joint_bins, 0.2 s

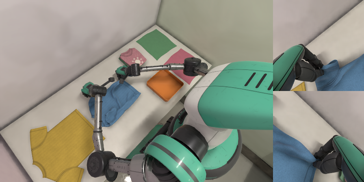R joints 53 28 -68 87 24 -66 55, 562 -70 34, -2 -1 -100, 100 7 -2, 0, tips 14 37 125, 23 48 125, 5 49 126, -13 47 121, -27 49 109. L joints 46 33 -50 92 26 -70 44, 581 147 79, -2 0 -100, -100 0 2, 0, tips 14 -38 125, 21 -52 126, 5 -51 125, -13 -46 122, -28 -49 109. Torso joints 276. Base. Camera 140 344 992, 26 -39 -88, -71 -69 10

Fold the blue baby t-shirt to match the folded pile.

129 129 129 130 131 125 126 1 128 128 128 128 128 128 128 128 128 128 128 128 128 128 128 124 134 130 144 130 119 132 0 128 128 128 128 128 128 128 128 128 128 128 128 128 128 128 128 128 128 128
